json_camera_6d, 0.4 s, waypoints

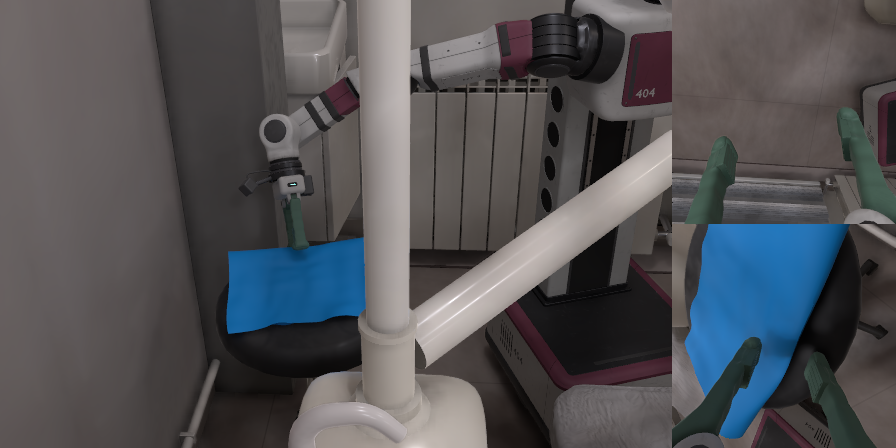R -73 34 1578, 16 99 -5, -22 8 97, 46. L 1231 -76 1442, 4 85 52, -97 16 -18, 100. Camera 1446, -4 -85 -52
{"right": {"position": [-0.073, 0.034, 1.578], "rotation": [-0.963, 0.142, -0.231, -0.221, 0.083, 0.972], "gripper": 0.046}, "left": {"position": [1.231, -0.076, 1.442], "rotation": [0.231, 0.503, -0.833, -0.972, 0.156, -0.175], "gripper": 0.100}}

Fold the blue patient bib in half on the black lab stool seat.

{"right": {"position": [-0.077, 0.021, 1.583], "rotation": [-0.963, 0.142, -0.230, -0.220, 0.084, 0.972], "gripper": 0.055}, "left": {"position": [1.231, -0.076, 1.442], "rotation": [0.231, 0.503, -0.833, -0.972, 0.156, -0.176], "gripper": 0.100}}
